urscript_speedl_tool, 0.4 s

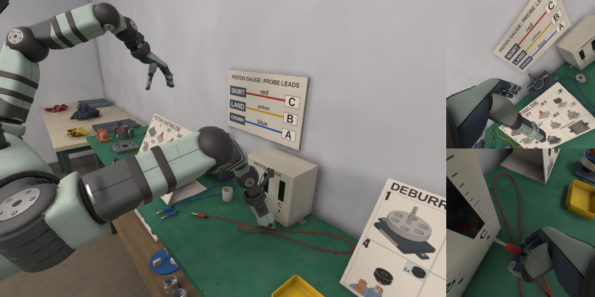R 146 530 670, 12 78 61, 43 51 -74, 3, tips 15 27 90, 15 48 91, 5 38 52, -9 36 47. L -223 119 885, 0 100 0, -68 0 -74, 81, tips 13 10 103, 18 -89 104, 3 -89 105, -11 -90 102. Base. Camera 570, 0 38 93, 100 0 0

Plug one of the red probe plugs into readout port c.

speedl(in_tool([0.027, -0.003, 0.014, -0.01, 0.01, 0.01]), a=5) # right
rq_move(255) # right
set_thumb([0.000, 0.000, 0.000]) # right
set_index([0.000, 0.000, 0.000]) # right
set_middle([0.000, 0.000, 0.000]) # right
set_ring([0.000, 0.000, 0.000]) # right
speedl(in_tool([-0.001, 0.001, 0.000, 0.00, 0.00, 0.00]), a=5) # left
rq_move(0) # left
set_thumb([0.000, 0.000, 0.000]) # left
set_index([0.000, 0.000, 0.000]) # left
set_middle([0.000, 0.000, 0.000]) # left
set_ring([0.000, 0.000, 0.000]) # left
set_base([0.000, 0.000, 0.000])
